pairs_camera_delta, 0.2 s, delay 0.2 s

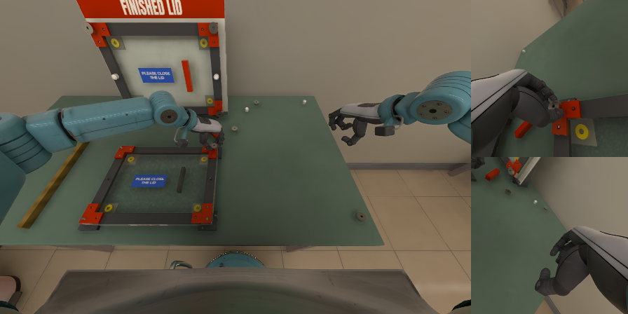R 317 -66 487, 0 58 82, -31 -78 55, 19, tips 17 24 106, 17 71 108, 6 44 74. L -82 -45 583, 0 57 82, -86 42 -29, 14, tips 21 -31 124, 23 -63 126, 5 -59 125. Base. Head 0 55. Camera 501, 0 -57 -82

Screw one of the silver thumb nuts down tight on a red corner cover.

R: position x=+0 y=+0 z=+0 grip=+1 thumb thumb_x=+0 thumb_y=+0 thumb_z=+0 index index_x=+0 index_y=+1 index_z=+0 middle middle_x=+0 middle_y=+0 middle_z=+0 | L: position x=+1 y=+0 z=+0 rotation rx=-0.1 ry=+6.8 rz=+9.7 grip=-14 thumb thumb_x=-9 thumb_y=-24 thumb_z=-9 index index_x=-2 index_y=+14 index_z=-4 middle middle_x=+0 middle_y=+10 middle_z=-5 | base forward=+0 left=+0 turn_left=+0.0 | head pan=+0.1 tilt=+0.0
